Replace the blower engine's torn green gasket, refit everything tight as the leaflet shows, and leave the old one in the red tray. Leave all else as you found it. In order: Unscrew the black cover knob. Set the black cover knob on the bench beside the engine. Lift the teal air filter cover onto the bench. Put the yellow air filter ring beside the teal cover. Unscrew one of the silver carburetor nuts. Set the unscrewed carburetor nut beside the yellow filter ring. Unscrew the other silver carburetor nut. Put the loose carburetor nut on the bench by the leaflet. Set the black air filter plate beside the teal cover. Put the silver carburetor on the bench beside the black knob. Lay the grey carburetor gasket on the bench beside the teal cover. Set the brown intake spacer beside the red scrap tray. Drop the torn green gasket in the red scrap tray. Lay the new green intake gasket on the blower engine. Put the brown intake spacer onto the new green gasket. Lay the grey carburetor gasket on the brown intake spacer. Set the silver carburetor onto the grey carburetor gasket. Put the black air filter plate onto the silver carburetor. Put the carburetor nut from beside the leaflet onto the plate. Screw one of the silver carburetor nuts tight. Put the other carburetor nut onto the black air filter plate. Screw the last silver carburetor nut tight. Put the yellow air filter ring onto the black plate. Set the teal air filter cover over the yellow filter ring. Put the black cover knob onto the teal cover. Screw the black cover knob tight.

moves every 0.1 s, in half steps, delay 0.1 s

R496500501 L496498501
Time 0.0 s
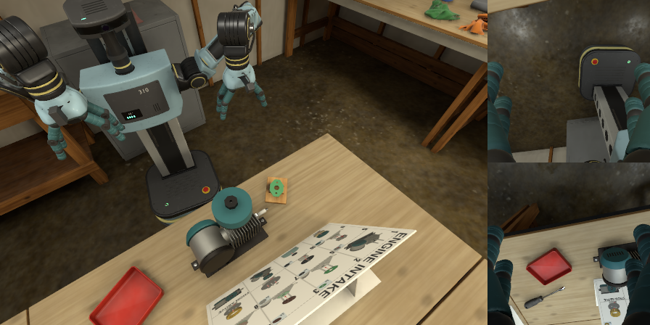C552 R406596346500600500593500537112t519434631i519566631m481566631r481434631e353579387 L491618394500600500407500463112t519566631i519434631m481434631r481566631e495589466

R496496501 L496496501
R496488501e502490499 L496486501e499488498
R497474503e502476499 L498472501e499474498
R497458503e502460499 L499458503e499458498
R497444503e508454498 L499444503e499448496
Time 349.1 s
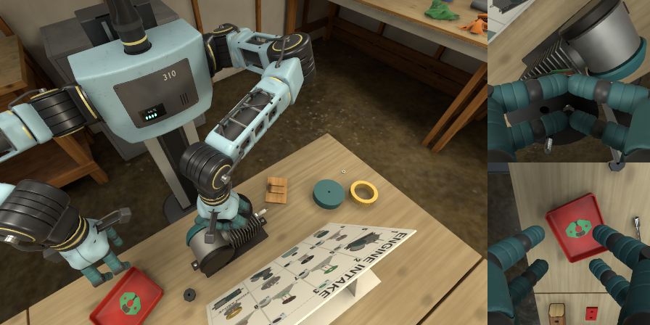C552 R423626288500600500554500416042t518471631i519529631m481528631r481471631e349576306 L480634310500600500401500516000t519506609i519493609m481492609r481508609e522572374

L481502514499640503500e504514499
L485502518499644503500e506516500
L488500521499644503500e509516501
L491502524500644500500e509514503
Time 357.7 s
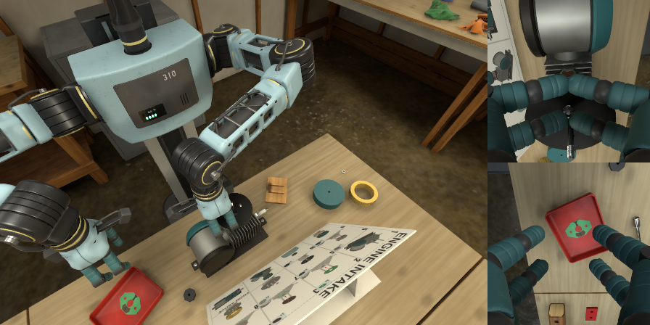C552 R423626288500600500554500416042t518471631i519529631m481528631r481471631e349576306 L476634313500600500463500593000t519506608i519493608m481491609r481508609e523575374

L502500527500644500500e516512510
L504500520500604500500
L502500512500558500500
Lm500503498
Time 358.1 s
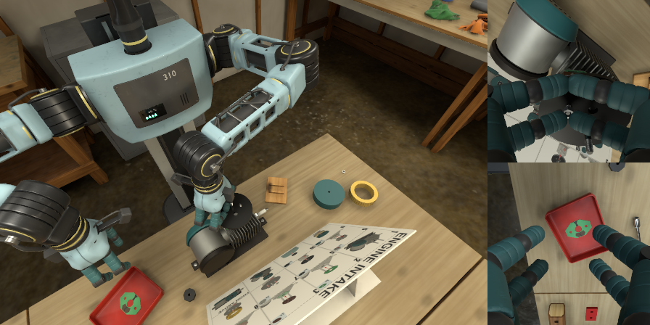C552 R423626288500600500554500416042t518471631i519529631m481528631r481471631e349575306 L476634316500600499540501591000t519506608i519493608m481491609r481508609e526576376

L499500504
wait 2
Li500501500r500498499
L499500503500492500500t500502500i500499500m500500499r500500499
L497500497500452500500t500504501i500496501m500498500r500503500
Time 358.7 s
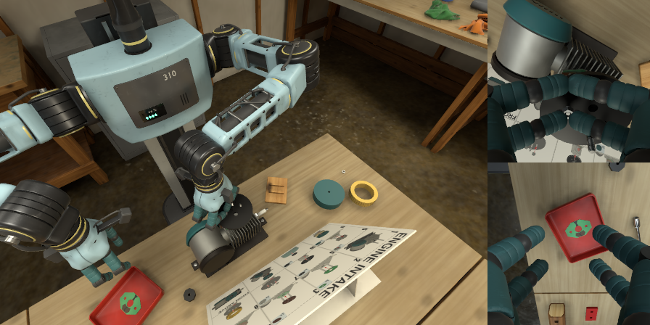C552 R423626288500600500554500416042t518471631i519529631m481528631r481471631e349576306 L477634317500600499549500587000t519506608i519493608m481491609r481508609e526577376

L496500489501406502500t500505501i500496501m500497500r500504500
L498500482500368500500e484492488
L502500479500352500500t500502500i500498500e482488489
L506500479500348500500e485486492
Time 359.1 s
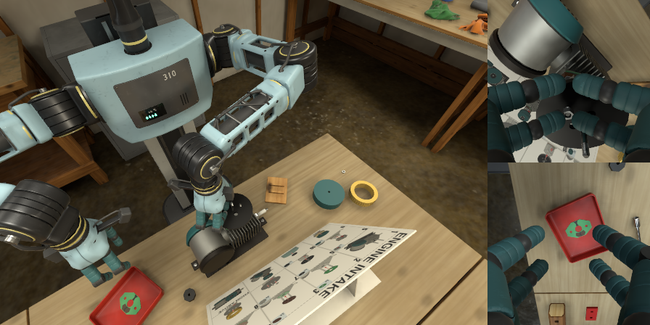C552 R423626288500600500554500416042t518471631i519529631m481528631r481471631e349575306 L476634315500600500511500599005t519511609i519490609m481489609r481511609e524577374

L511498482498348501500e487486494
L516498484498348501500e493488498
L519498488498348501500e496488499
L521498493500348500500e499488503
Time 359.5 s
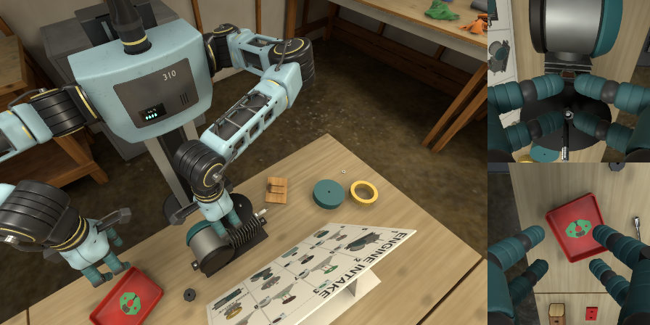C552 R423626288500600500554500416042t518471631i519529631m481528631r481471631e349575306 L477635311500600500431500573007t519512609i519489609m481488609r481512609e522574373

L522498497500356500500e499486503
L516498499499396498500e501492504
L511498501499442498500e501498502
hold
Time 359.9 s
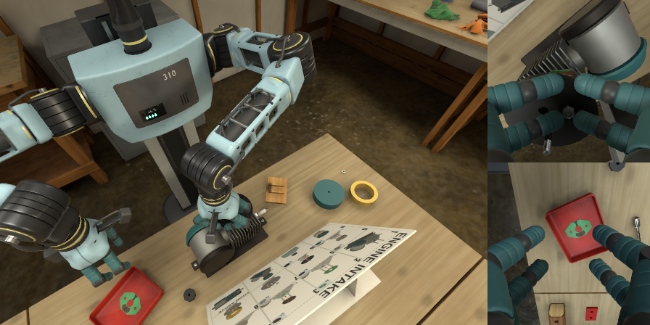C552 R423626288500600500554500416042t518471631i519529631m481528631r481471631e349575306 L480634310500600500400500502007t519512609i519488609m481488609r481512609e522572374

hold
hold
hold
Lt500495500i500505500m500505500r500495500
L497500503500508500500
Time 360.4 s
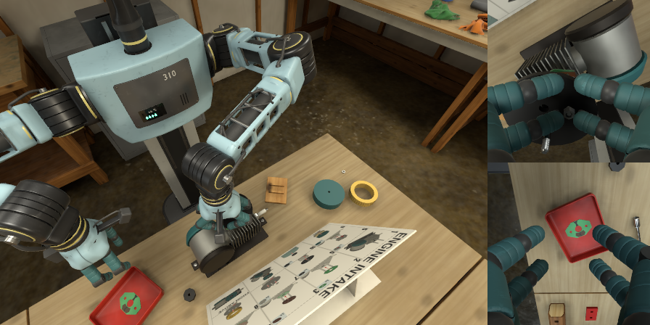C552 R423626288500600500554500416042t518471631i519529631m481528631r481471631e349575306 L481634310500600500400500492007t519512609i519489609m481488609r481512609e522572374

L491500505500548500500t500495500i500505500m500505500r500495500
L485500505500594500500r500499500e496510495
L480502509498632501500t500497498i500504497m500505497r500495497e498512494
L479502513500648500500t500499498i500502497m500503497r500497497e499510496
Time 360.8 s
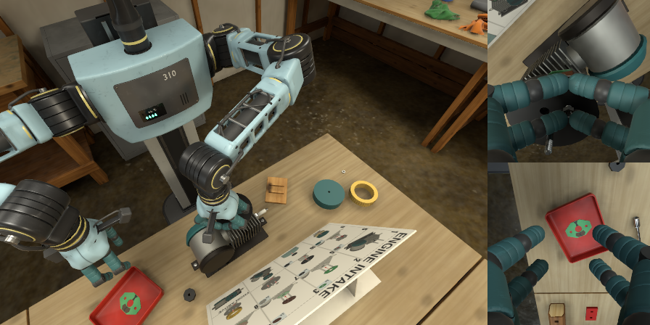C552 R423626288500600500554500416042t518471631i519529631m481528631r481471631e349575306 L480634310500600500402500522000t519507610i519493609m481492610r481508609e522573374

L481502519500652500500i500501498m500502498r500498498
L484502522501654502500t500500499
L489500525501652502500
L493500525501652502500r500498499e513514506
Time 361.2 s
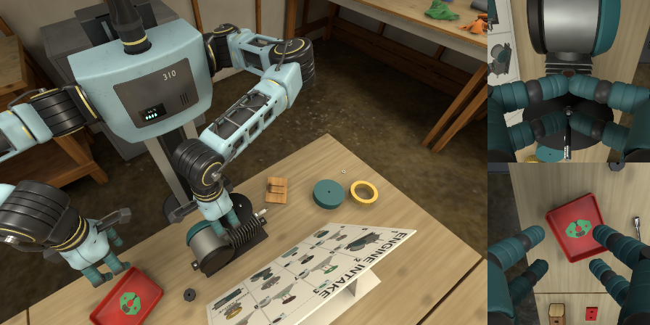C552 R423626288500600500554500416042t518471631i519529631m481528631r481471631e349575306 L477634312500600500453500588000t519507608i519493608m481491609r481508609e522574374

L498500528500652500500e516512510
L502500527500644500500e516508512
L502500520500604500500
L502500512500558500500
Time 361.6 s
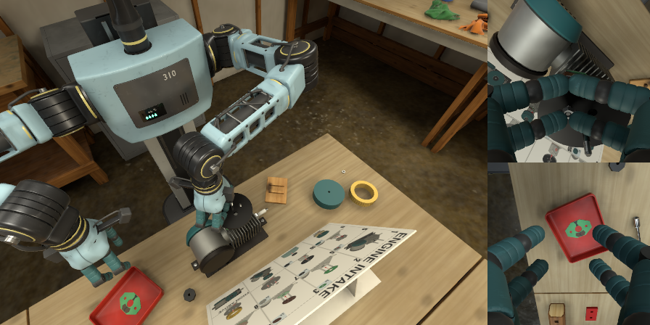C552 R423626288500600500554500416042t518471631i519529631m481528631r481471631e349575306 L476634316500600499534501594000t519507608i519493608m481491609r481508609e525577375

hold
hold
hold
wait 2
L499500503500492500500t500502500i500499500m500500499r500500499
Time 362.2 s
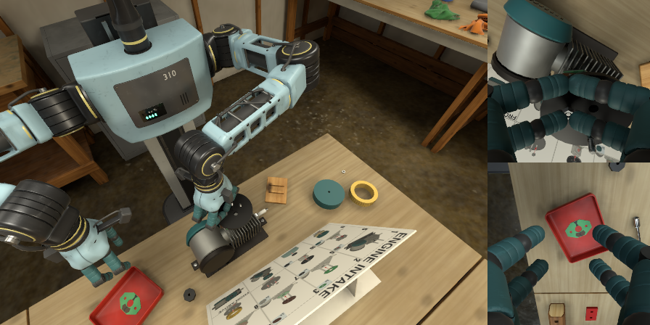C552 R423626288500600500554500416042t518471631i519529631m481528631r481471631e349575306 L476634317500600499549501587000t519507608i519493608m481491609r481508609e526577376

L499500496500452500500t500504501i500496501m500498500r500503500
L496500489500406500500t500504501i500496501m500497500
L498500482500368500500m500497501r500503501e481490487
L502500479500352500500e482488489
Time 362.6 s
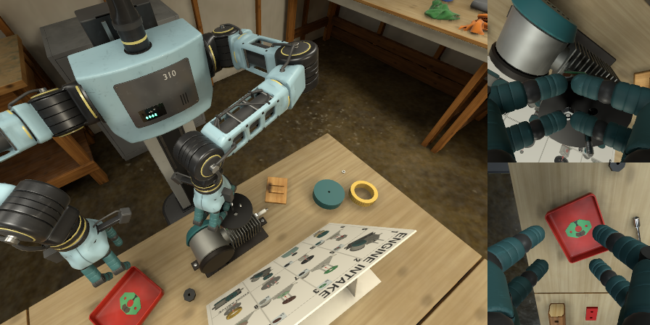C552 R423626288500600500554500416042t518471631i519529631m481528631r481471631e349575306 L476634316500600500529500596003t519510609i519490609m481490609r481510609e525577375

L506500479500348500500t500501500i500499500e485486492
L511498482498348501500e487486494
L516498484498348501500
L519498488498348501500
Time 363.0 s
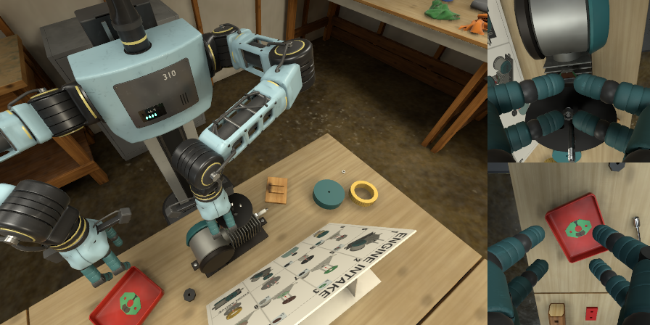C552 R423626288500600500554500416042t518471631i519529631m481528631r481471631e349575306 L476635312500600500448500586006t519511609i519489609m481488609r481511609e522575373

L520498491500348500500
L522498497500356500500e499486503
L517498501500396500500
L509498503500442500500
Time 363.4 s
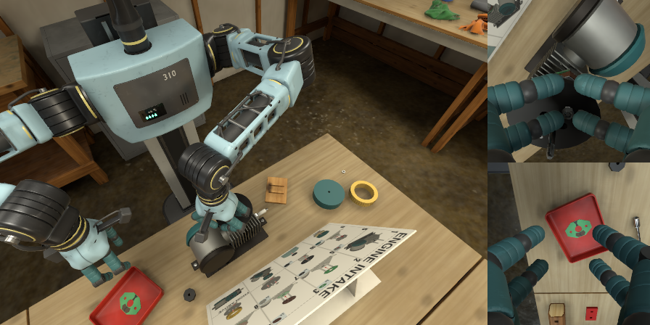C552 R423626288500600500554500416042t518471631i519529631m481528631r481471631e349575306 L480635310500600500402500517007t519512609i519489609m481488609r481511609e522573374

L503498503
hold
hold
hold
